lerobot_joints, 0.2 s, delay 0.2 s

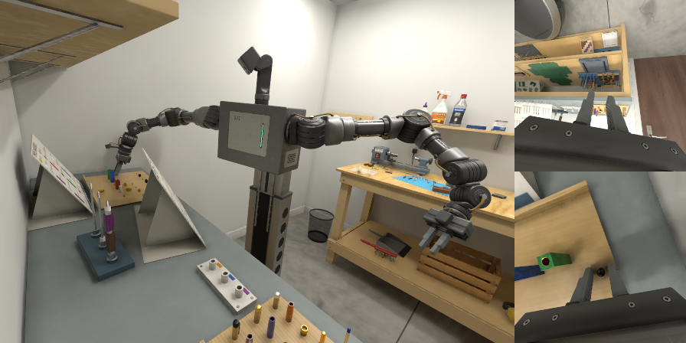R joints 116 99 -133 76 -50 1 -92, 339 -785 886, 35 -12 -93, -33 -95 0, 27. L joints 72 131 -110 88 -34 51 27, 94 702 975, 59 -32 -74, 54 84 7, 22. Torso joints 772. Base. Camera 917 616 1341, -79 -55 -28, -59 80 9
{"right_j1.pos": 116.2, "right_j2.pos": 99.1, "right_j3.pos": -133.3, "right_j4.pos": 75.7, "right_j5.pos": -50.2, "right_j6.pos": 1.3, "right_j7.pos": -92.5, "right_grip.pos": 25, "left_j1.pos": 71.7, "left_j2.pos": 130.7, "left_j3.pos": -109.9, "left_j4.pos": 88.0, "left_j5.pos": -34.5, "left_j6.pos": 51.0, "left_j7.pos": 27.1, "left_grip.pos": 20, "t1.pos": 772.4, "forward.pos": 0.0, "left.pos": 0.0, "turn_left.pos": 0.0}

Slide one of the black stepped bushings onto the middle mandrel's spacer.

{"right_j1.pos": 116.2, "right_j2.pos": 99.1, "right_j3.pos": -133.4, "right_j4.pos": 75.7, "right_j5.pos": -50.2, "right_j6.pos": 1.4, "right_j7.pos": -92.5, "right_grip.pos": 9, "left_j1.pos": 71.7, "left_j2.pos": 130.7, "left_j3.pos": -109.9, "left_j4.pos": 88.0, "left_j5.pos": -34.5, "left_j6.pos": 51.0, "left_j7.pos": 27.1, "left_grip.pos": 20, "t1.pos": 772.4, "forward.pos": 0.0, "left.pos": 0.0, "turn_left.pos": 0.0}
